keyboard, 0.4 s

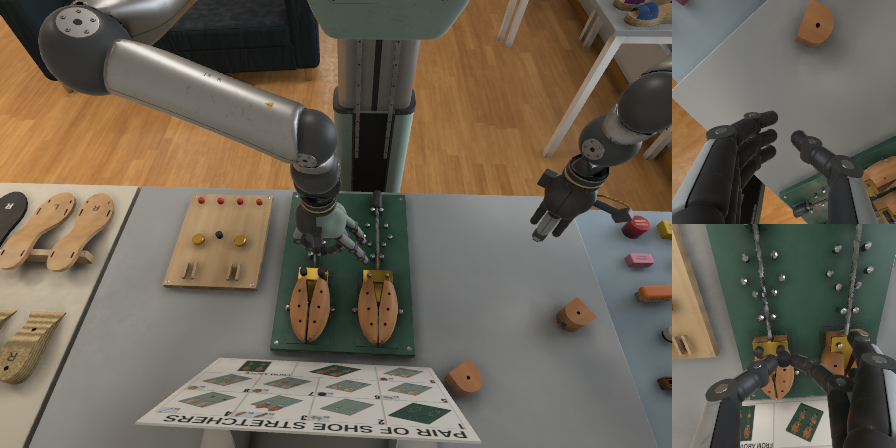R -41 667 401, 0 100 0, 100 0 -6, 11, tips 0 -15 144, 23 78 145, 0 13 146, -23 83 143. L 391 638 420, 1 100 0, -68 0 -74, 15, tips 0 17 145, 23 -16 147, 0 -15 147, -23 -15 147. Base. Camera 775, -2 82 57, 100 2 0

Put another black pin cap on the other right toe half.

R> d82 f14 s20 x11 L> d1 x1
